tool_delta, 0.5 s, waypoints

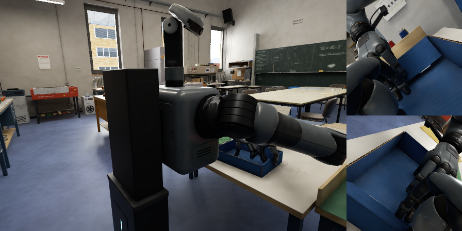R 470 451 896, -2 100 0, -66 -1 75, 33, tips 14 4 123, 24 52 124, 6 55 123, -14 58 121. L 410 461 971, 25 92 -29, -59 38 71, 87, tips 17 36 107, 25 -68 125, 6 -68 124, -14 -68 121. Base. Camera 1292, -1 22 98, 100 2 0

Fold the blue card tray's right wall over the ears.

R499486513503500501499t500504500i500502501m500502502r500500500 L500500504502500500498t500499502i500500500m500500501r500500500 B500500500
